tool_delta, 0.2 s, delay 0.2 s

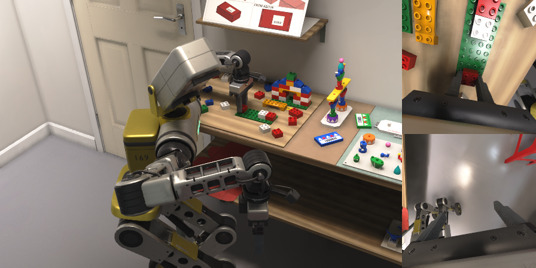R 74 915 922, 0 100 0, -6 0 -100, 110. L 86 1038 1749, 0 100 0, -54 0 -84, 31. Base. Camera 1074, -4 55 83, 100 8 0

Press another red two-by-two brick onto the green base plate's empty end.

L499500504500500500490
